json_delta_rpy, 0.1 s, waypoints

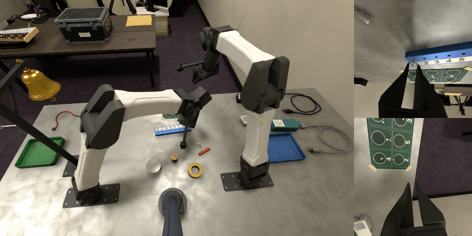R 488 -144 958, 28 8 -96, 90 32 29, 12. L 316 -98 837, 45 -20 -87, 44 90 2, 16. Camera -86 -7 1437, 60 -6 -80, -9 -100 0

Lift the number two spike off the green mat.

{"right": {"position": {"x": -2.3, "y": 4.9, "z": -13.0}, "rotation": {"roll": 0.8, "pitch": 0.1, "yaw": -0.7}}, "left": {"position": {"x": -0.4, "y": 3.3, "z": 26.8}, "rotation": {"roll": -2.2, "pitch": 1.5, "yaw": -6.1}}}
